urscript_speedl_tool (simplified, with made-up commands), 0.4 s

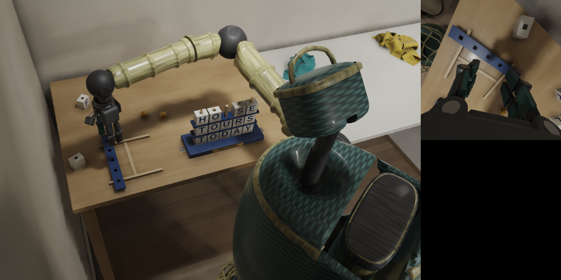R -287 1039 935, 0 100 0, -65 0 76, 56. Base. Camera 1178, 5 75 67, 100 -6 0

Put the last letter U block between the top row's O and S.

speedl(in_tool([0.209, 0.089, 0.082, 0.01, 0.00, -0.16]), a=5)
rq_move(128)
set_base([0.000, 0.000, 0.000])
